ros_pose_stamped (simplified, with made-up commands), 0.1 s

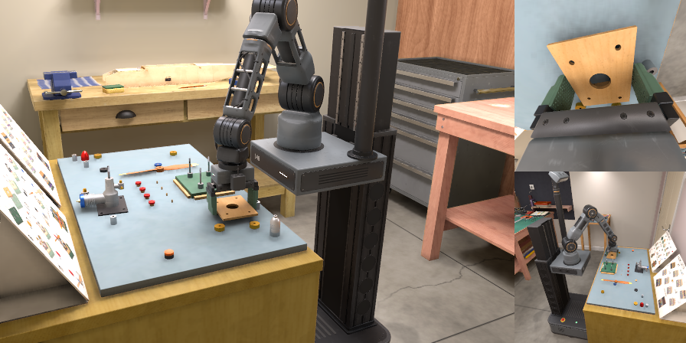R 392 239 42, 0 0 -100, -100 6 0, 94. Base. Camera 852 1285 550, -42 -84 -34, -90 44 2
pose: {position: {x: 0.3917, y: 0.2395, z: 0.0417}, orientation: {x: 0.685, y: -0.729, z: -0.001, w: 0.002}}
gripper: {position: 0.0940}
base: {forward: 0.0000, left: 0.0000, turn_left: 0.000}

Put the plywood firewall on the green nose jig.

pose: {position: {x: 0.3915, y: 0.2396, z: 0.0416}, orientation: {x: 0.684, y: -0.729, z: 0.004, w: 0.002}}
gripper: {position: 0.0540}
base: {forward: 0.0002, left: 0.0000, turn_left: 0.001}
